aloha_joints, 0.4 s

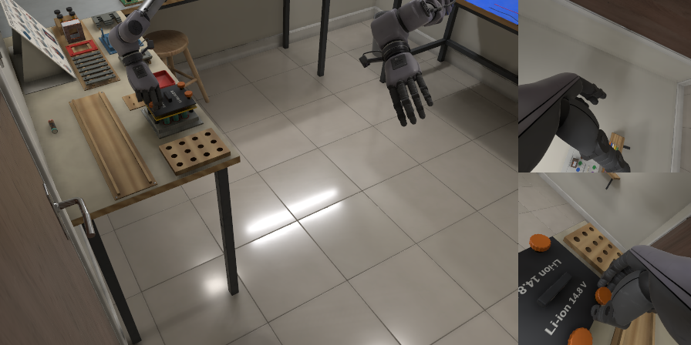R joints -7 37 77 77 -60 -80, 348 -449 898, 1 -2 -100, 57 82 -1, 27, tips 15 26 124, 22 68 125, 5 68 126, -11 40 65, -27 38 59. L joints -10 20 122 159 57 -169, 480 332 1119, 34 53 -78, -92 2 -39, 96, tips 15 12 123, 26 -105 124, 5 -106 125, -16 -106 122, -40 -102 103. Torso joints 699. Base. Camera 1427 305 1778, -68 -25 -69, -32 95 -2
[-0.174, 0.345, 2.131, 2.768, 0.986, -2.956, 1.00, 0.015, 0.012, 0.123, 0.026, -0.105, 0.124, 0.005, -0.106, 0.125, -0.016, -0.106, 0.122, -0.040, -0.102, 0.103, -0.122, 0.652, 1.339, 1.340, -1.046, -1.393, 0.28, 0.015, 0.026, 0.124, 0.022, 0.068, 0.125, 0.005, 0.068, 0.126, -0.011, 0.040, 0.065, -0.027, 0.038, 0.059, 0.699, 0.000, 0.000, 0.000]

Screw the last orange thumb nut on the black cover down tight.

[-0.175, 0.346, 2.132, 2.769, 0.987, -2.955, 1.00, 0.015, 0.012, 0.123, 0.026, -0.105, 0.124, 0.005, -0.106, 0.125, -0.016, -0.106, 0.122, -0.040, -0.102, 0.103, 0.268, 0.517, 0.925, 1.049, -1.652, -2.210, 0.28, 0.015, 0.026, 0.124, 0.022, 0.067, 0.125, 0.005, 0.067, 0.126, -0.012, 0.040, 0.065, -0.027, 0.038, 0.059, 0.699, 0.000, 0.000, 0.000]
